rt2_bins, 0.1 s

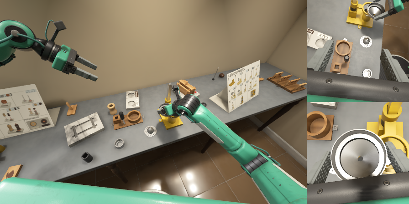R 578 -29 194, 54 38 -76, 57 -82 0, 91. L 528 289 448, 30 -65 -69, -90 -43 1, 81. Base. Camera 135 9 701, 69 6 -72, 9 -100 0

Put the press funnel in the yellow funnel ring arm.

0 130 126 126 128 128 128 67 128 128 128 128 128 128 67 128 128 128
